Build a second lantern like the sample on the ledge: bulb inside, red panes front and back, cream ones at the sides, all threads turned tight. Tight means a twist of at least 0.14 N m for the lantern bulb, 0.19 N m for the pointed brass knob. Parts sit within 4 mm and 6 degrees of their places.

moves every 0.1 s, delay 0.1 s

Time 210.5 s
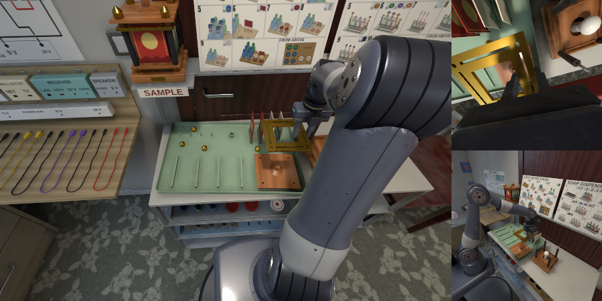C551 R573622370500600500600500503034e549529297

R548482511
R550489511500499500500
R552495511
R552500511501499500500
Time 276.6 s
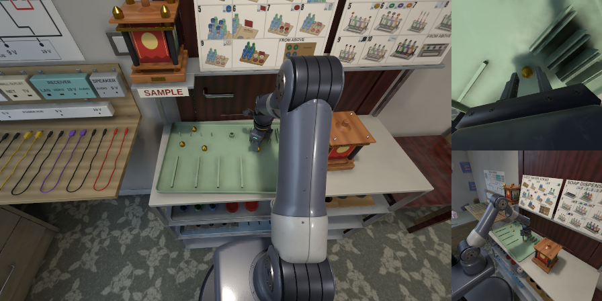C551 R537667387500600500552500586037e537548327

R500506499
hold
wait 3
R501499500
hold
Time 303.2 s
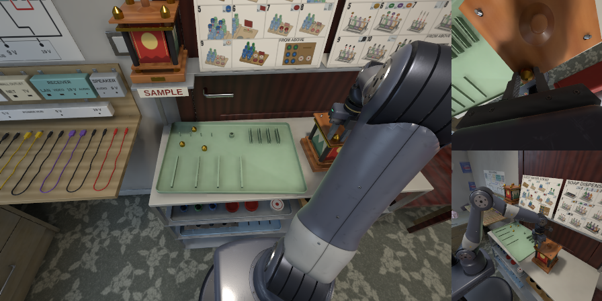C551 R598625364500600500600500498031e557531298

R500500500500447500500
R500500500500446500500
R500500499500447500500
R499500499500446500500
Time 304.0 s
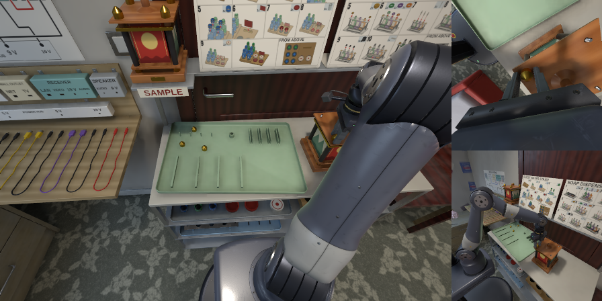C551 R598625364500600500498500600031e557531298

R500500500500451500500
R500500499500468500500
hold
hold
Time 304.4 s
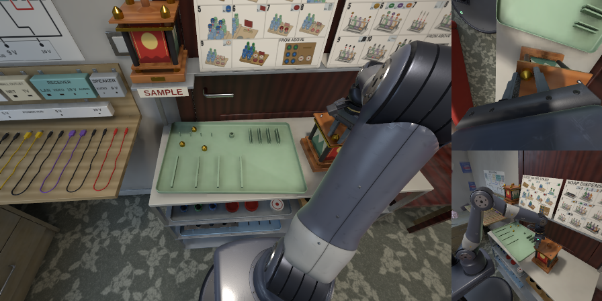C551 R597625364500600500444500583031e557531298

R500499500
R500499500500500500487
hold
hold
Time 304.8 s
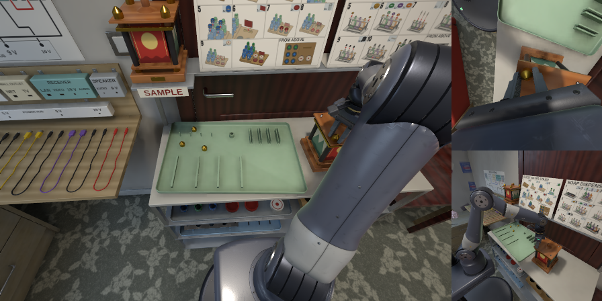C551 R598625364500600500443500582024e557531298

hold
R500500499500504500500
R500500499500523500493
R500500499500543500500
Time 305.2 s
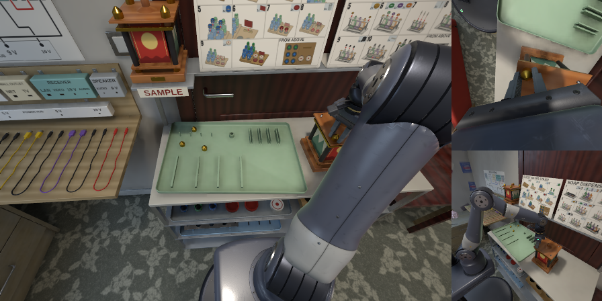C551 R598625364500600500456500590024e557531298

R500500499500552500504
R500500500500553500500
R500500500500553500500
R500500500500554500500
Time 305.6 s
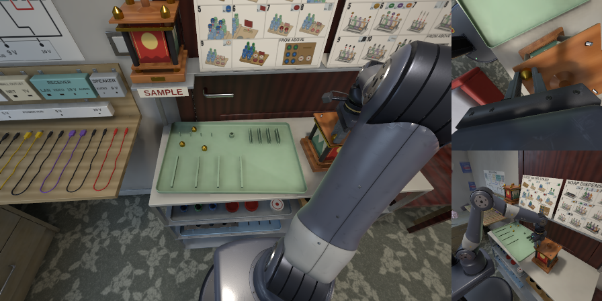C551 R598625364500600499532501595024e558531298

R500500500500554500500
R500500500500554500500
R500500500500553500500
R500500500500554500500
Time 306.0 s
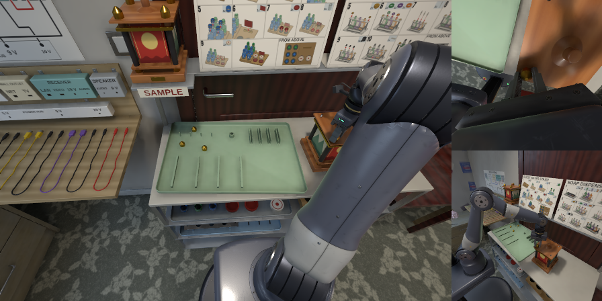C551 R598625364500600500591501542024e558531298

R500500500500554500500
R500500500500554500500
R500500500500553500500
R500500500500553500500
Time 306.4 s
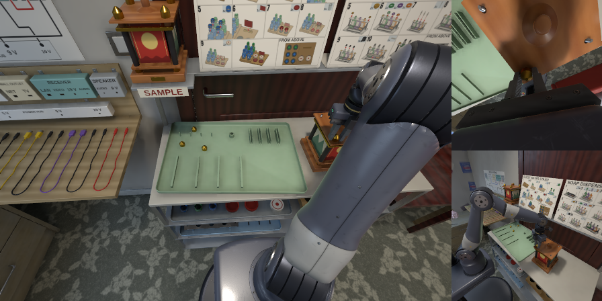C551 R598625364500600500593500464024e558531298

R500500500500553500500
R500500500500554500500
R500500500500555500500
R500500500500554500500
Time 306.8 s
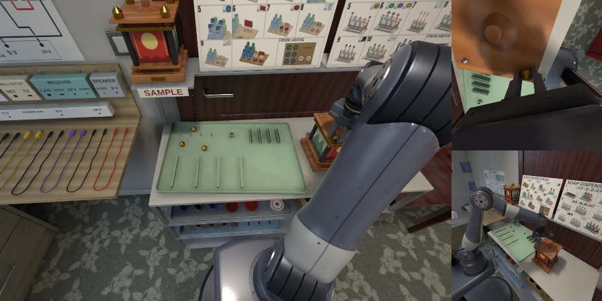C551 R597625364500600500538500408024e558531298

R500500500500554500500
R500500500500554500500
R500500500500553500500
R500500500500553500500
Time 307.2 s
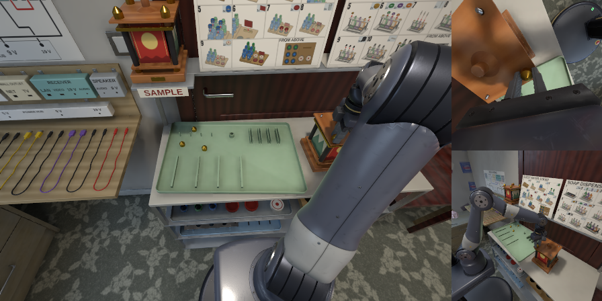C551 R597625364500600500460500408024e557531298

R500500499500554500500
R500500499500554500500
R500500499500553500500
R500500499500554500500
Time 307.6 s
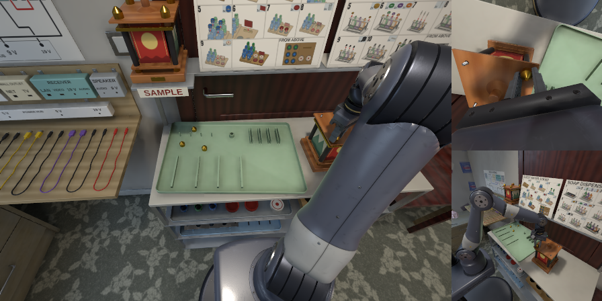C551 R597625364500600500406500465024e557531298

R500500499500554500500
R500500499500550500500
R500500499500531500500
R500500499500511500500
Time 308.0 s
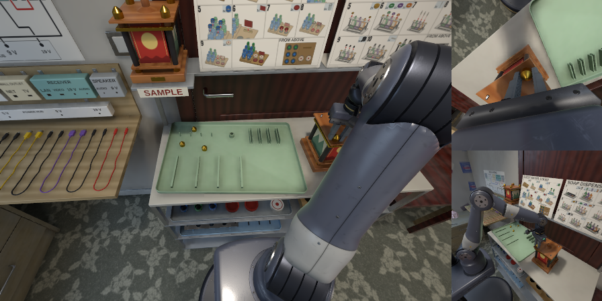C551 R598625364500600500405500530024e557531298

hold
hold
R500500499500500500510
R500500499500500500507
hold
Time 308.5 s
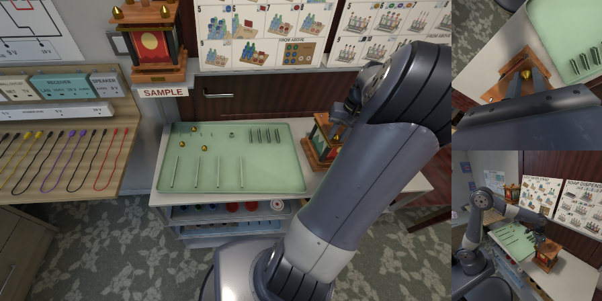C551 R598625364500600500405500532030e557531298

R500499500
R500499500500496500500
R500499500500478500500
R500500499500458500500
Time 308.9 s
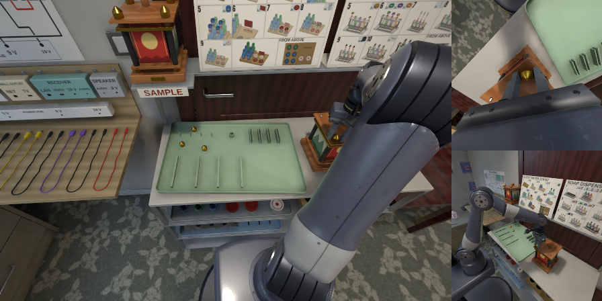C551 R598625364500600500403500526031e557531298

R500500499500448500500
R500499499500446500500
R500499500500447500500
R500500500500447500500
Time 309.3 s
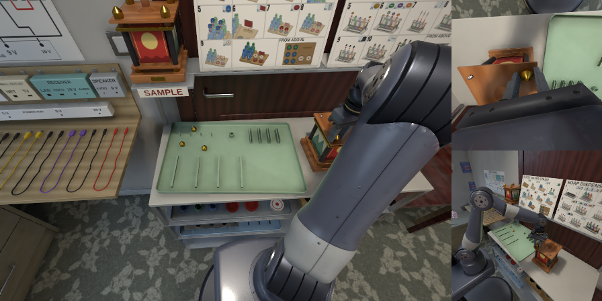C551 R598625364500600500412500452031e557531298

R500500500500446500500
R499499499500446500500
R499499499500446500500
R500500499500446500500
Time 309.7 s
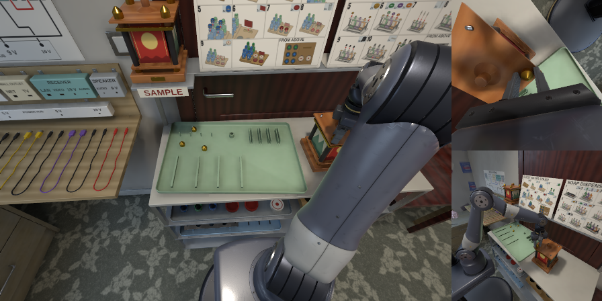C551 R597625364500600500474500404031e557531298

R500500500500447500500
R500500500500447500500
R500499499500446500500
R500499499500445500500
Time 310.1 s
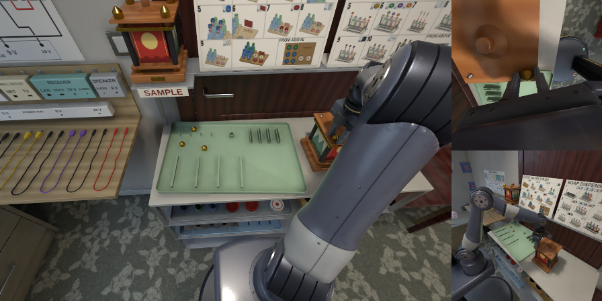C551 R597625364500600500551500414031e557531298

R500499499500446500500
R500500500500446500500
R500500500500447500500
R500500499500446500500
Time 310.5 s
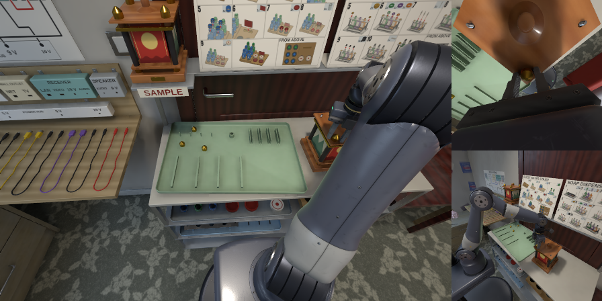C551 R597625364500600500598500478031e558531298

R500499499500447500500
R500499499500447499500
R500500500500446499500
R500500500500446500500
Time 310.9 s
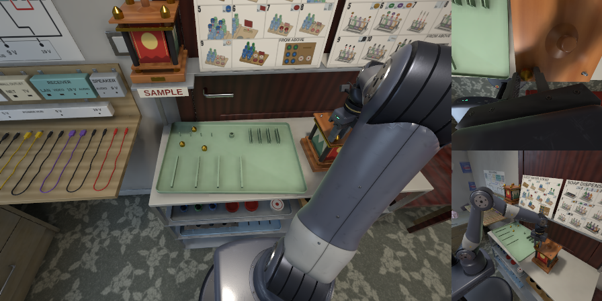C551 R598625364500600500584500555031e557531298

R500500499500446500500
R500499499500447500500
R500499499500447500500
R500500500500446500500
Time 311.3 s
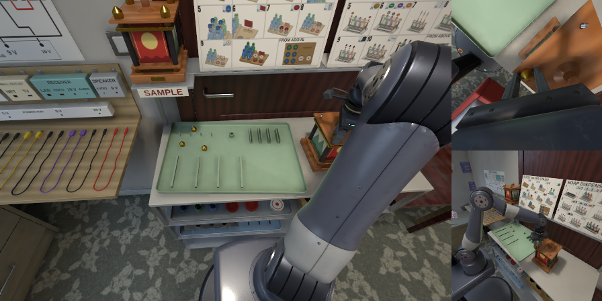C551 R598625364500600500519500598031e558531298

R500500499500446500500
R500499499500450500500
R500499499500469500500
R500500500500489500500
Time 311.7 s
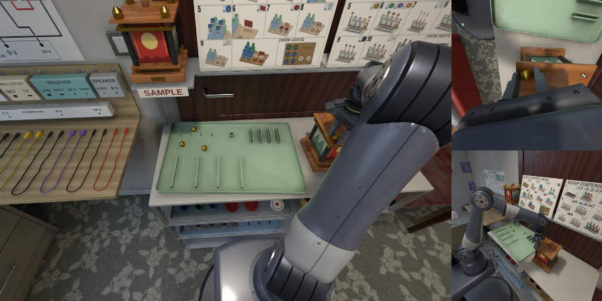C551 R598625364500600499447500585031e558531298

hold
hold
R499499499500500500469
hold
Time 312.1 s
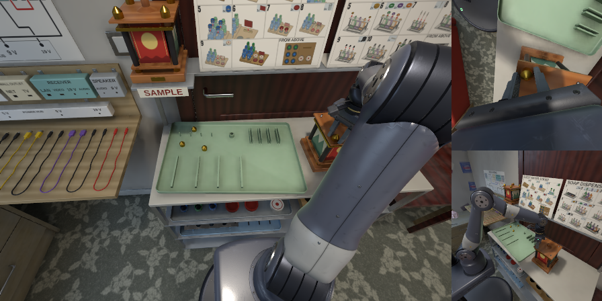C551 R598625364500600499444500583031e558531299

hold
hold
R500500500501504500500
R500500500501523500500
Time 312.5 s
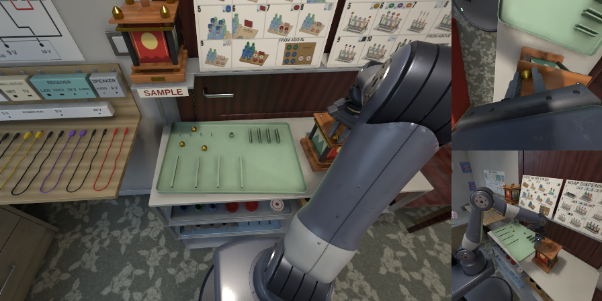C551 R597625364500600499444500583024e557531298

R500500500500544500500
R500500500500553500500
R500500500500555500500
R500500500500555500500
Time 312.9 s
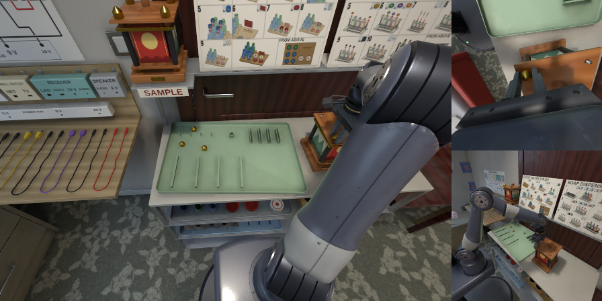C551 R598625364500600500505500600024e558531298

R500500500500555500500
R500500500500555500500
R500500500500556500500
R500500500500556500500
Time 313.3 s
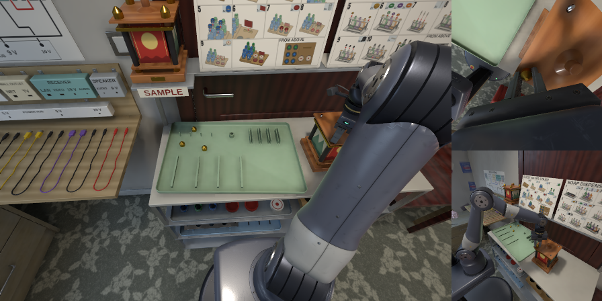C551 R598625364500600500577500564024e558531299

R500500500500555500500
R500500500500555500500
R500500500500555500500
R500500500500556500500
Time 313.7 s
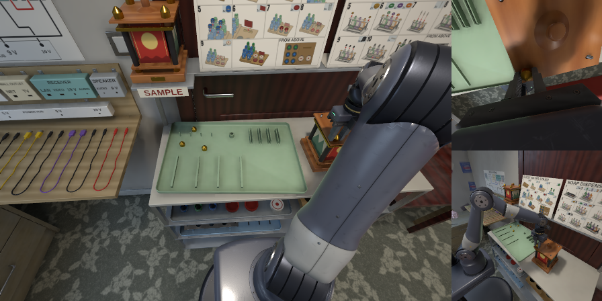C551 R598625364500600500599500488024e558531298

R500500500500556500500
R500500500500555500500
R500500500500555500500
R500500500500556500500
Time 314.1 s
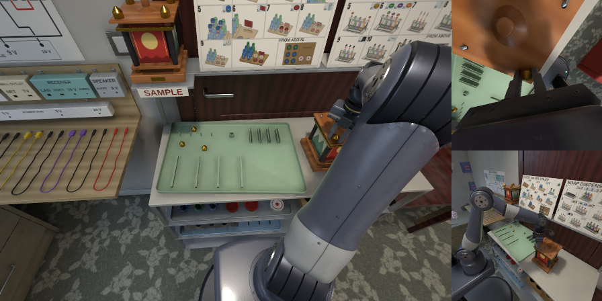C551 R597625364500600500558500419024e558531298

R500500500500556500500
R500499500500556500500
R500499500500553500500
R499500500500534500500
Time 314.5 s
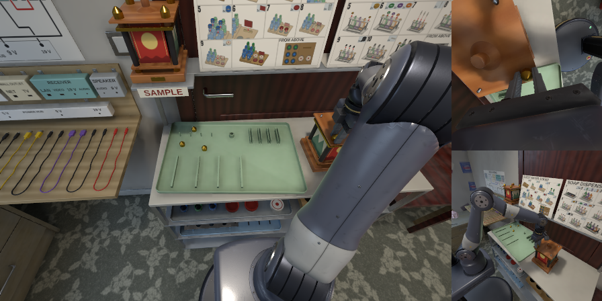C551 R598625364500600499480499402025e558531299

hold
R500500500
hold
R500500500501504500500
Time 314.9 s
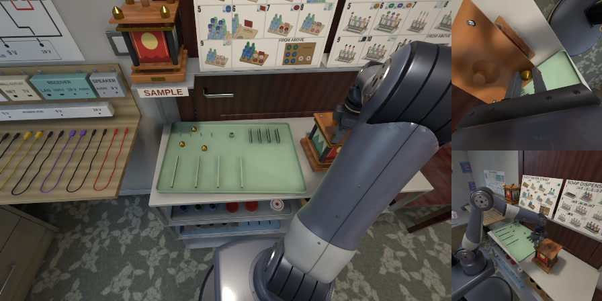C551 R598625364500600499461499408024e558531299

R500500500501521500500
R500500500500535500500
R500500500500527500500
R500499500500511500500
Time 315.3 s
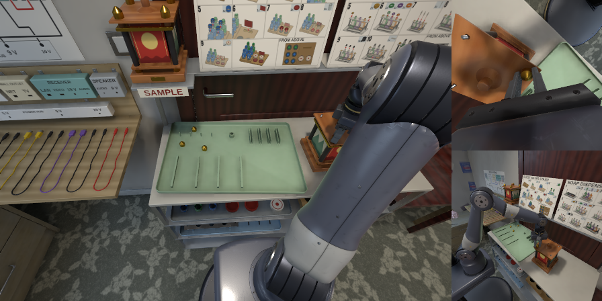C551 R597625364500600500434499425024e558531299

hold
hold
R500499499500523500500
R500499499500541500500
